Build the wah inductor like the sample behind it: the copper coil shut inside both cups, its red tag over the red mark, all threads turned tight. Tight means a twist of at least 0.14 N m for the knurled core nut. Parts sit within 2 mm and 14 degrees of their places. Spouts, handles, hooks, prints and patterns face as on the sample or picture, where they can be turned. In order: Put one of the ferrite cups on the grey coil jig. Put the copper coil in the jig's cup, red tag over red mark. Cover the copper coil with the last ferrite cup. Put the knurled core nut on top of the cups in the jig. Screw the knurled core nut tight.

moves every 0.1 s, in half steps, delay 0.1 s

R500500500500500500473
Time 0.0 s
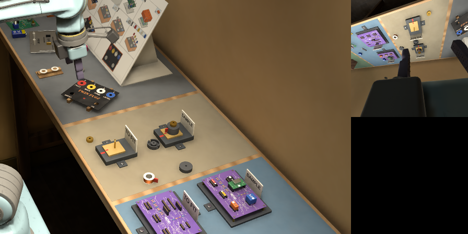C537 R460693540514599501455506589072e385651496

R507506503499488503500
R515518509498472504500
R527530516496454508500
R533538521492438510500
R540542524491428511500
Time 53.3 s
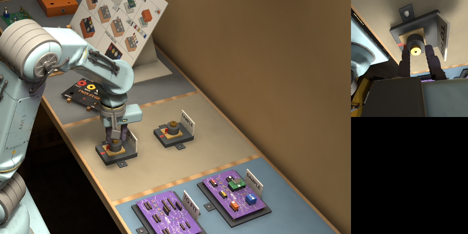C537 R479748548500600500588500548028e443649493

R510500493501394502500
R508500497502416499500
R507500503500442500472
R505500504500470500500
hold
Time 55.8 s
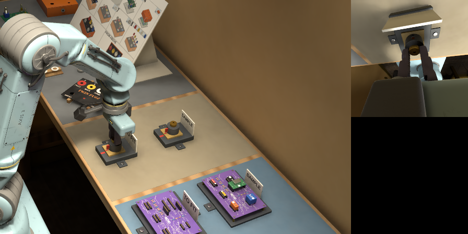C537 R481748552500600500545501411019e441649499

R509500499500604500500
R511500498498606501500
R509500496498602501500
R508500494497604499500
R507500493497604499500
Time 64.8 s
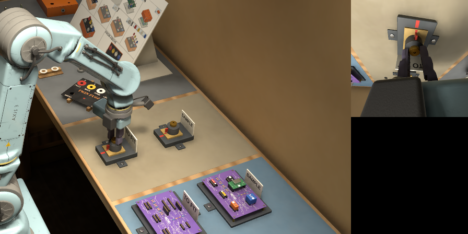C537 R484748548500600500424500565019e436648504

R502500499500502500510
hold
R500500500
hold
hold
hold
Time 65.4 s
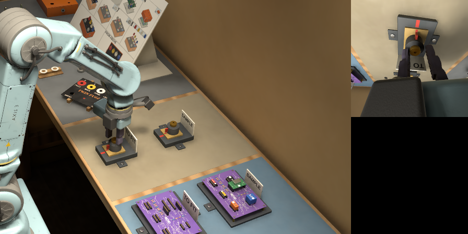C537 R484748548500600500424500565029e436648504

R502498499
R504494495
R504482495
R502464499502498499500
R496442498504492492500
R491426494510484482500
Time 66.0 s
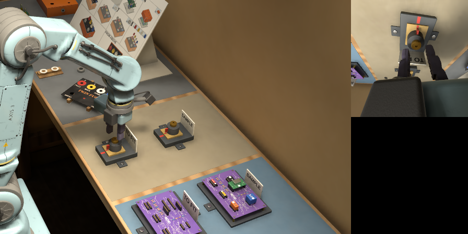C537 R484742548501600501423500564029e433648502

R484416487516474470500
R482418483522468464500e372498451
R484438487519474471500e398504465
R491462494514484481500
R496482498509492492500
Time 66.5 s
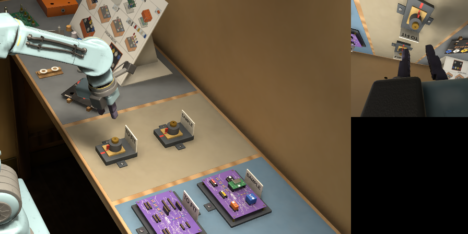C537 R480723544525595519412514546029e406646491

R499496498
hold
hold
hold
hold
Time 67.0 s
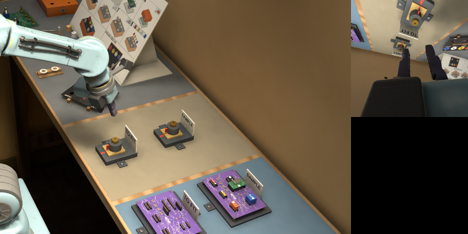C537 R480721544526594522412514545029e403647490

hold
hold
hold
hold
hold
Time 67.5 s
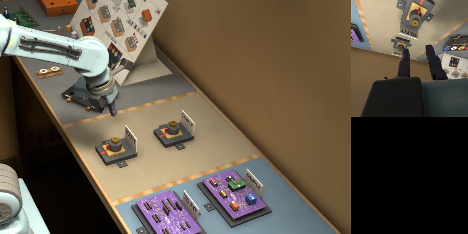C537 R480721544526594522412514545029e403647490

done
